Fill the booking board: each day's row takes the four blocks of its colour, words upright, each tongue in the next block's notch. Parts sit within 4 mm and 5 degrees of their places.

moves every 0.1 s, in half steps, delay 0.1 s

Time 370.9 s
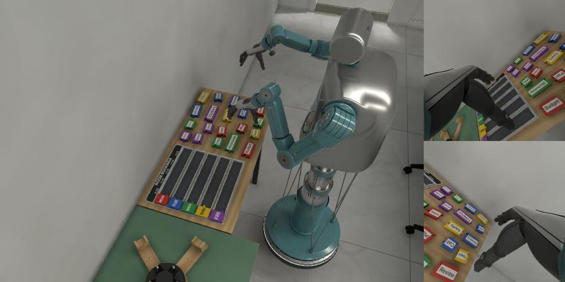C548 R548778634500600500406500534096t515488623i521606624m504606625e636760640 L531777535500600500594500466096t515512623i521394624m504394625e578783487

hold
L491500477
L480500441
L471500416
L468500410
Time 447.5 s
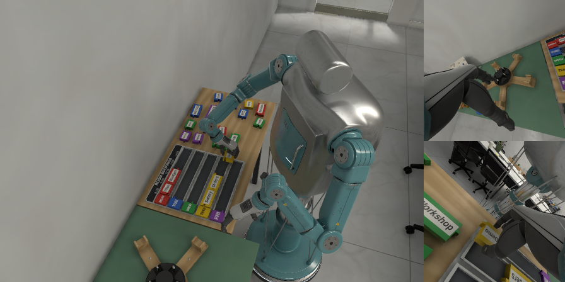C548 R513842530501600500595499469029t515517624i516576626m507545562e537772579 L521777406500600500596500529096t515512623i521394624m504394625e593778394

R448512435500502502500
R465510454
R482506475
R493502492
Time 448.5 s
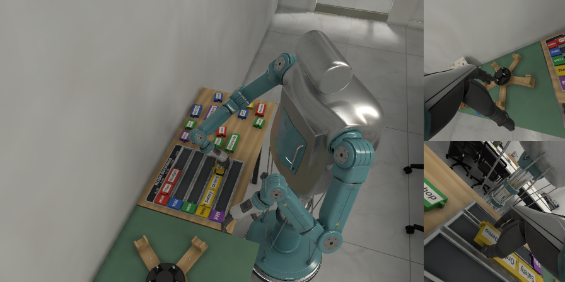C548 R505844520500600500594500467029t515517624i516576626m507545562e531773567 L521777405500600500596500529096t515512623i521394624m504394625e593778394

R500510498
R500510498
R500512500
R500512500t502516497
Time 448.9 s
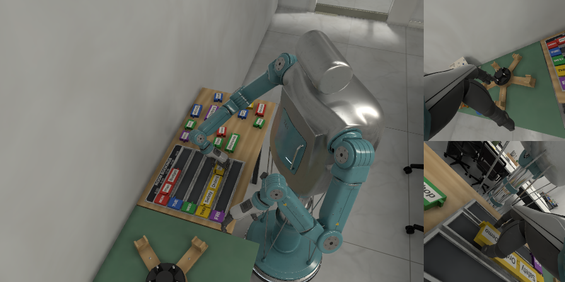C548 R505845519500600499594500466029t515517624i516576626m507545562e531774566 L521777406500600500596500529096t515512623i521394624m504394625e593778394

R500512500
R500510500
R500510500
R500512500
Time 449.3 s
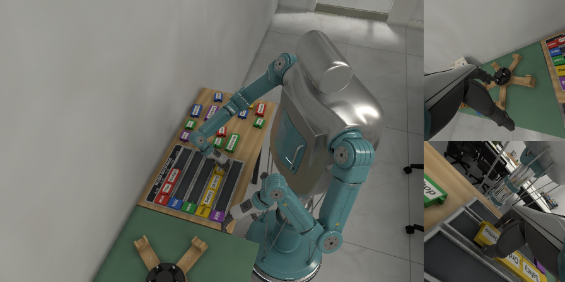C548 R505848519500600499594500466029t516517624i516577626m507545562e531774565 L521777406500600500596500529096t515512623i521394624m504394625e593778394

R498512498
R498512498
R498510500
hold
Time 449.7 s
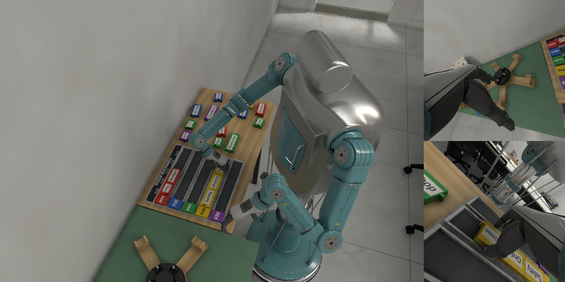C548 R505850519500600499594500466029t516517624i516577626m507545562e531774563 L521777406500600500596500529096t515512623i521394624m504394625e593778394

hold
R500502500t501513498i501487497
Rt500505499i500494499
Rt500499500i500501500
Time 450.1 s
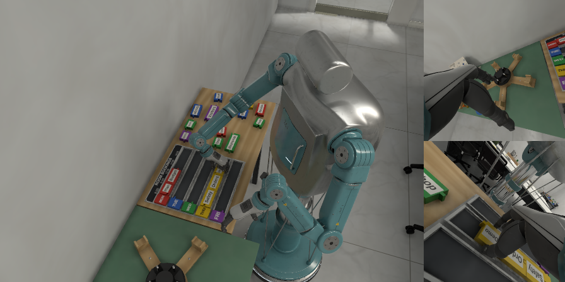C548 R505851519500600499594500466029t516517624i516577625m507545562e531774562 L521777406500600500596500529096t515512623i521394624m504394625e593778394

Rt500499500
Rt500499500i500502500
Rt500498500i500503500
Rt500497500i500504500
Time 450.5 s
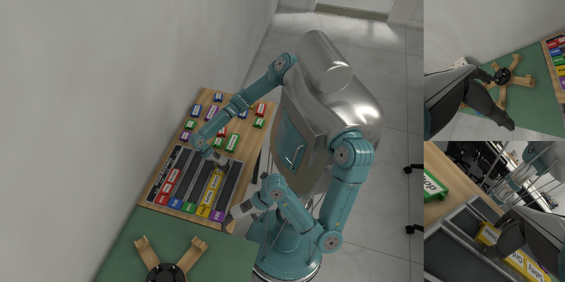C548 R505851519500600499594500466032t516515624i516578625m507545562e531774562 L521777406500600500596500529096t515512623i521394624m504394625e593778394

Ri500504500
hold
R500482500i500501500
R500460502500502500500
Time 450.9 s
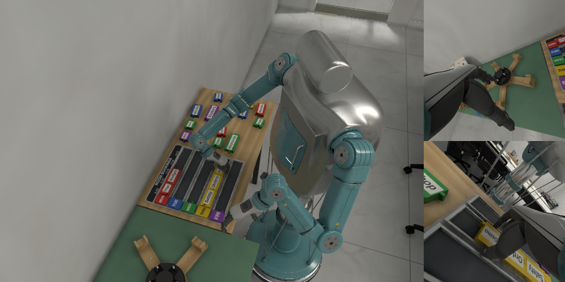C548 R505851519500600499594500466035t516513624i516581625m507545562e531774562 L521777406500600500596500529096t515512623i521394624m504394625e593778394

R497456512500512500500m500499504
R496466526500524498500i500499500m500498507
R493476548500544498500t500501500m500499509
R488480567500562500500
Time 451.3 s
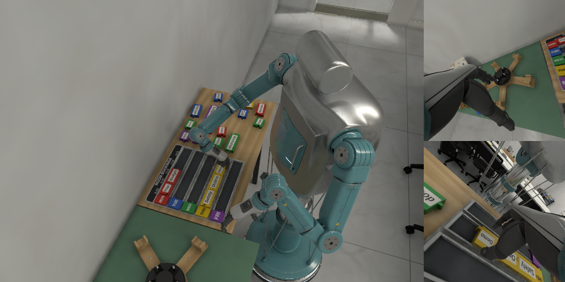C548 R504843523500600499589500455036t516512624i515582626m507543567e534773573 L521777405500600500596500529096t515512623i521394624m504394625e593778394

R489488577500572500500m500501505
R491496580498574500500
R493500582498574500500
R495500582500574500500
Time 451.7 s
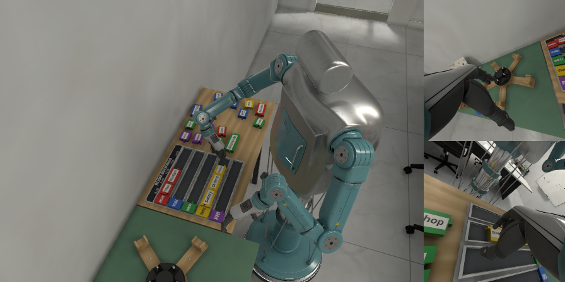C548 R502841539500600499555499417035t516513624i516581626m507544574e546770590 L521777406500600500596500529096t515512623i521394624m504394625e593778394

R499500584500574498500
R503502584500574498500
R504502586500572500500
R508500589500572500500
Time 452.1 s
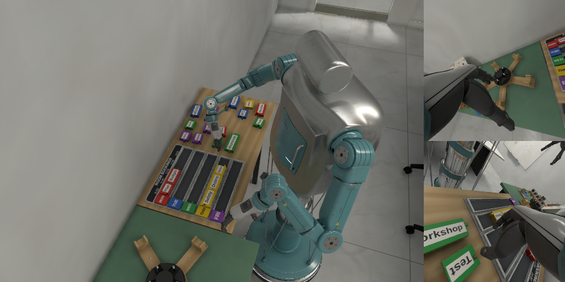C548 R502841557501600499504499400035t516513624i516581626m507544574e560764602 L521777406500600500596500529096t515512623i521394624m504394625e593778394

R514500591500572500500
R518502595500574500500
R524502596502574500500e585480518
R530502600502574500500e586482510
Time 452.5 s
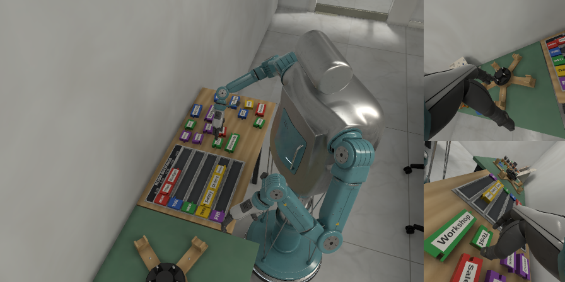C548 R504840574500600499459499409035t516513624i516581626m507544574e573759608 L521777406500600500596500529096t515512623i521394624m504394625e593778394

R537502605500572500500
R545502611500572500500
R555502612502570500500
R563502612502568500500
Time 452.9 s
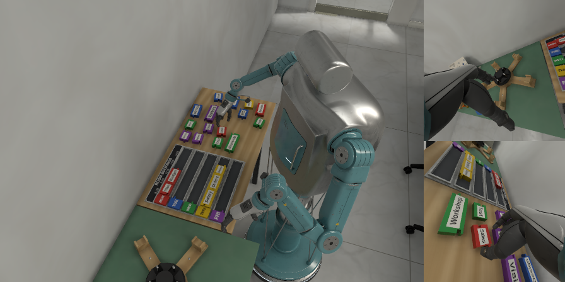C548 R512841595500600499418499443035t516513624i516581626m507544574e590755609 L521777406500600500596500529096t515512623i521394624m504394625e593779394

R571502611502562500500
R577502609502556498500
R584506604500550498500e556508466
R588512598500542500500
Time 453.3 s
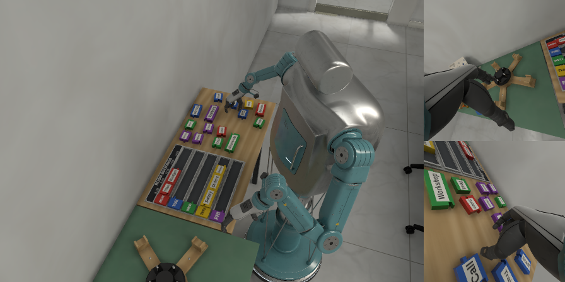C548 R528841622500600500400500490035t516513624i516581626m507544574e608753603 L521777406500600500596500529096t515512623i521394624m504394625e593779394

R587522584500534500500
R577528573502526500500
R559528554502518500500
R540522533500510498500
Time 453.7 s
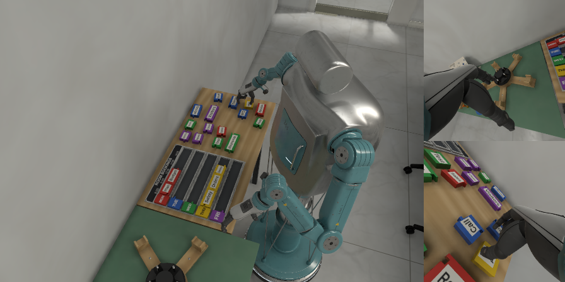C548 R544844637500600499401500512035t516513624i516581626m507544574e612757598 L521777405500600500596500529096t515512623i521394624m504394625e593779394

R519512515500504498500
R506504506
hold
R500500500
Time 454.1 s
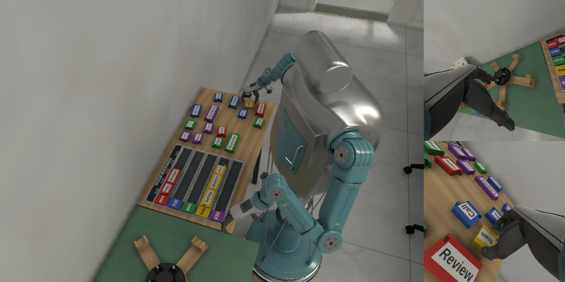C548 R550847642500600499401500516035t516513624i516581626m507544574e611759596 L521777406500600500596500529096t515512623i521394624m504394625e593779394

hold
R500502500
R500508500502500500500
R500514500
R500518500
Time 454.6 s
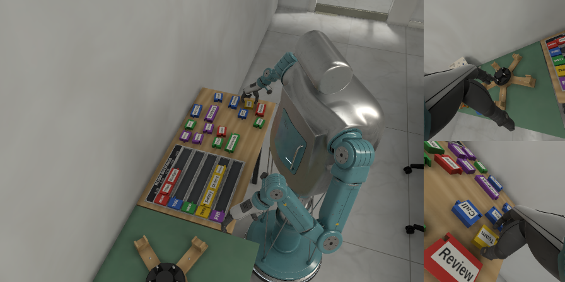C548 R550849642500600500401500516035t516513624i516581626m507544574e611760596 L521777406500600500596500529096t515512623i521394624m504394625e593779394

R500520500
R500520500
R500516500
hold
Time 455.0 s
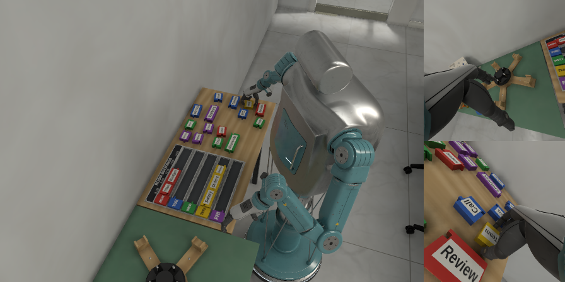C548 R550853642500600500401500516035t516513624i516581626m507544574e609763595 L521777406500600500596500529096t515512623i521394624m504394625e593779394

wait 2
Rt500504500i500496500
Ri500495500
Rt500504500
Rt499500500i499500500
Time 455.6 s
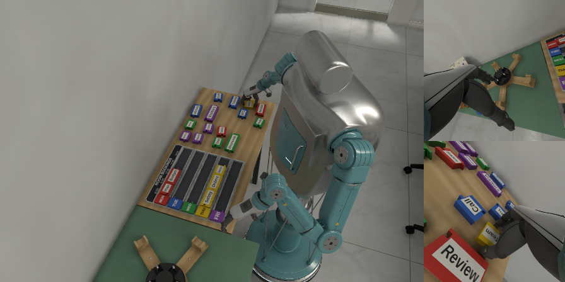C548 R550853642500600500401500516032t516515624i515579626m507544574e608763595 L521777406500600500596500529096t515512623i521394624m504394625e593779394

Rt500505499i500495499
Rt500511499i501489499m500500497
Rt501515498i502485498
Rm500500497
R500492500t501516497i501484497m500500497
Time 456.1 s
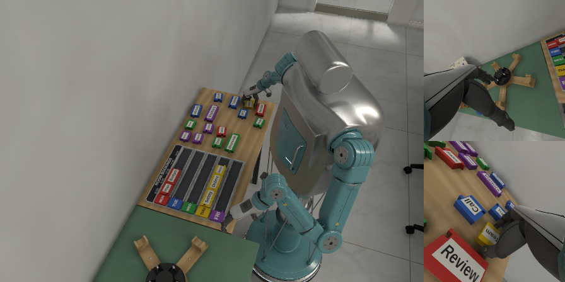C548 R550853642500600500401500516029t515517624i516577625m507544571e608763595 L521777406500600500596500529096t515512623i521394624m504394625e593779394

R500470502m500500497
R498454496500496500500m500500497
R493452480500484500500m500500497
R485462457500468500500e519470511
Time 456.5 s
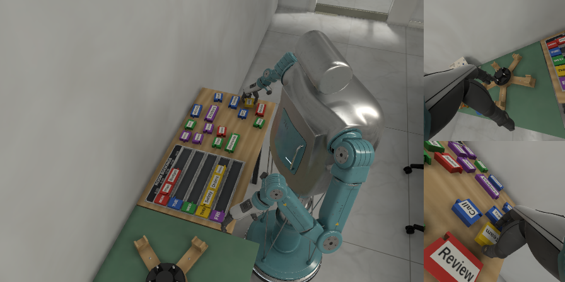C548 R549848642500600500401500515028t516517624i515577625m507544568e611760596 L521777406500600500596500529096t515512623i521394624m504394625e593779394

R476470434500450500500m500500497
R469480418498436500500
R468490412498430500500
R468498410498428500500m500501498
